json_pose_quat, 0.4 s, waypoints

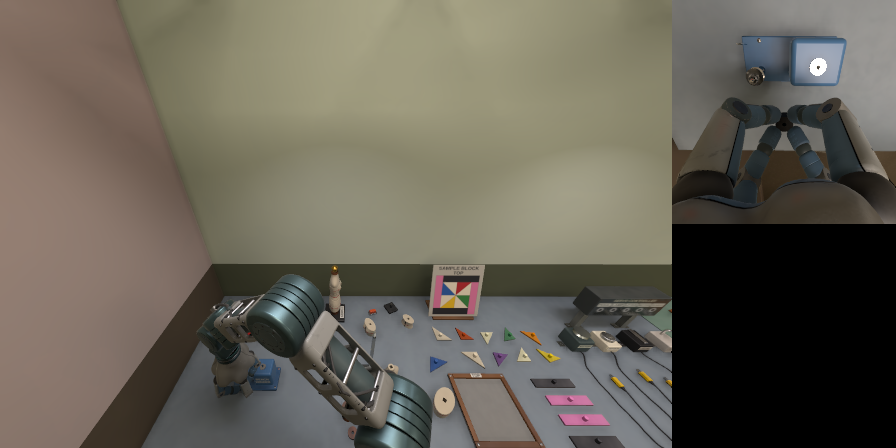R 324 498 115, 0 1 -100, -61 -79 -1, 18, tips 0 -18 157, 19 0 157, 0 19 157, -18 0 157. Base. Camera 29 174 869, 85 11 -51, 13 -99 0
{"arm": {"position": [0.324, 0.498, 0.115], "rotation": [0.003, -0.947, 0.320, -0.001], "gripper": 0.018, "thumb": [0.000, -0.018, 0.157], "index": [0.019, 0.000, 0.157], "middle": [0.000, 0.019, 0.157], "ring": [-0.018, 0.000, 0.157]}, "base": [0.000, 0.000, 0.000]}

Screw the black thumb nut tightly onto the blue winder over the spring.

{"arm": {"position": [0.364, 0.543, 0.114], "rotation": [-0.001, -0.961, 0.277, -0.001], "gripper": 0.004, "thumb": [0.000, -0.016, 0.156], "index": [0.014, 0.000, 0.155], "middle": [0.000, 0.014, 0.155], "ring": [-0.013, 0.000, 0.155]}}
